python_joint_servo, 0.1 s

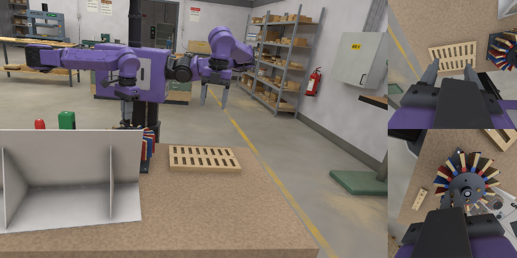R joints 95 10 93 103 -46 -115 -13, 370 64 185, -1 -1 -100, 59 81 -1, 10. L joints 154 73 42 106 -27 -125 61, 439 392 291, 0 0 -100, -17 -99 0, 63. Torso joints 781. Base. Camera 1295 350 515, -93 -2 -36, -6 99 10
right.servo_j([1.657, 0.182, 1.630, 1.799, -0.802, -2.003, -0.226])
right.gripper.move(0.010)
left.servo_j([2.695, 1.272, 0.737, 1.849, -0.474, -2.174, 1.066])
left.gripper.move(0.063)
torso.move(0.781)
base.move(0.000, 0.000, 0.000)

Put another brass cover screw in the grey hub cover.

right.servo_j([1.633, 0.060, 1.627, 1.666, -0.854, -1.983, -0.248])
right.gripper.move(0.000)
left.servo_j([2.694, 1.273, 0.738, 1.852, -0.475, -2.171, 1.067])
torso.move(0.782)
